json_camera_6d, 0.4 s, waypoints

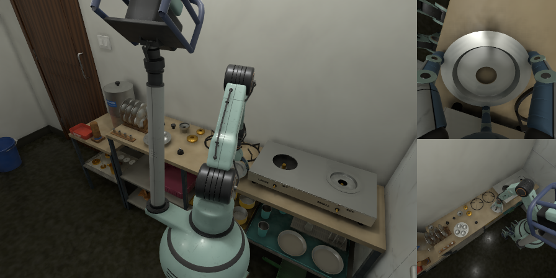R 133 165 1317, -1 81 58, 46 -51 72, 142, tips 0 -83 145, 72 41 146, -71 40 146. Base. Camera 917, 1 -81 -58
{"arm": {"position": [0.133, 0.165, 1.317], "rotation": [-0.888, -0.274, 0.369, 0.459, -0.514, 0.725], "gripper": 0.142, "thumb": [0.000, -0.083, 0.145], "index": [0.072, 0.041, 0.146], "middle": [-0.071, 0.040, 0.146]}, "base": [0.000, 0.000, 0.000]}

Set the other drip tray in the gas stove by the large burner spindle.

{"arm": {"position": [0.133, 0.147, 1.304], "rotation": [-0.888, -0.274, 0.368, 0.459, -0.513, 0.725], "gripper": 0.133, "thumb": [0.000, -0.063, 0.150], "index": [0.043, 0.023, 0.152], "middle": [-0.042, 0.023, 0.152]}, "base": [0.000, 0.000, 0.000]}
